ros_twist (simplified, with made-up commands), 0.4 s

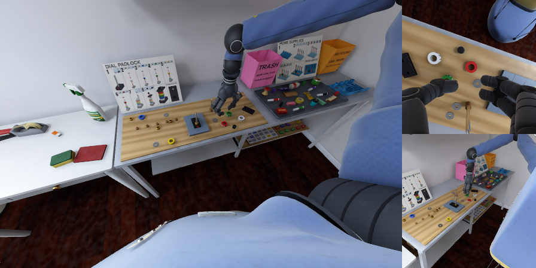R 663 -278 105, -2 -1 -100, -35 94 0, 41, tips 0 -32 159, 15 31 160, -15 31 160. Base. Camera 130 -22 637, 60 -13 -79, -21 -98 0

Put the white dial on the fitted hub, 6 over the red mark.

twist: {linear: {x: 0.000, y: -0.206, z: -0.100}, angular: {x: 0.06, y: -0.02, z: 0.45}}
gripper: {position: 0.041}
thumb: {thumb_x: 0.000, thumb_y: 0.000, thumb_z: 0.000}
index: {index_x: 0.000, index_y: 0.000, index_z: 0.000}
middle: {middle_x: 0.000, middle_y: 0.000, middle_z: 0.000}
cmd_vel: {linear: {x: 0.000, y: 0.000}, angular: {z: 0.000}}
